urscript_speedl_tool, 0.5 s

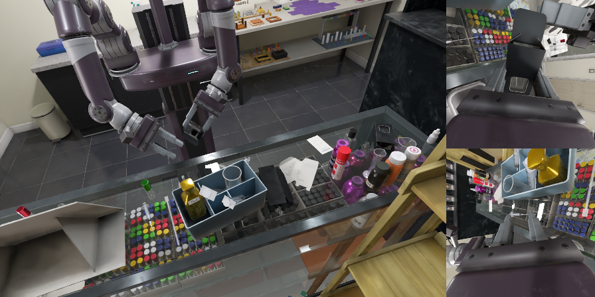R -203 507 522, 75 64 -15, -62 61 -50, 33. L -160 530 641, -61 61 -50, -76 -63 16, 55. Base. Camera 682, -8 70 71, 99 11 0

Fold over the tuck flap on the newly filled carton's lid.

speedl(in_tool([-0.001, -0.099, 0.059, 0.01, 0.00, -0.03]), a=5) # right
rq_move(166) # right
speedl(in_tool([0.000, -0.001, -0.001, 0.00, 0.00, 0.00]), a=5) # left
rq_move(116) # left
set_base([0.000, 0.000, 0.000])
